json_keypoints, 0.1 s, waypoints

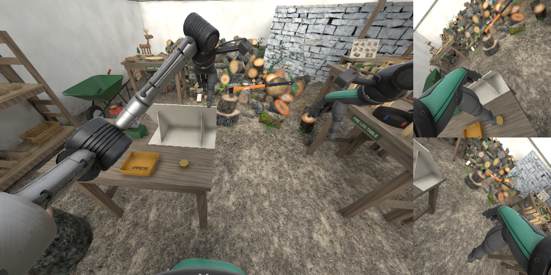R 486 -326 346, 0 0 -100, 100 0 0, 96, tips 15 -12 123, 21 106 124, 4 106 125, -13 107 122, -28 104 102. L 578 35 383, 0 0 -100, -100 0 0, 96, tips 15 12 123, 21 -106 124, 4 -106 125, -13 -107 122, -28 -104 102. Base. Head 5 40. Camera 100 4 610, 74 7 -67, 9 -100 -1
{"right": {"points": [486.3, -326.9, 465.9, 428.1, -326.5, 346.0, 544.1, -326.4, 345.7], "thumb": [14.9, -12.0, 123.1], "index": [21.1, 105.7, 124.2], "middle": [3.9, 106.3, 125.3], "ring": [-12.6, 106.7, 121.6], "little": [-28.2, 104.4, 102.2]}, "left": {"points": [578.1, 34.7, 503.3, 519.9, 35.0, 383.4, 635.9, 35.0, 383.2], "thumb": [15.1, 12.0, 123.1], "index": [21.1, -105.7, 124.2], "middle": [4.0, -106.2, 125.3], "ring": [-12.5, -106.9, 121.5], "little": [-28.1, -104.4, 102.2]}, "base": [0.0, 0.0, 0.000], "head": [0.090, 0.696]}

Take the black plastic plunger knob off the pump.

{"right": {"points": [486.7, -323.2, 466.0, 428.7, -323.2, 346.1, 544.7, -323.2, 346.0]}, "left": {"points": [579.0, 38.0, 503.7, 520.9, 37.9, 383.7, 636.9, 38.0, 383.6]}, "base": [8.7, 30.6, 0.000], "head": [0.107, 0.697]}
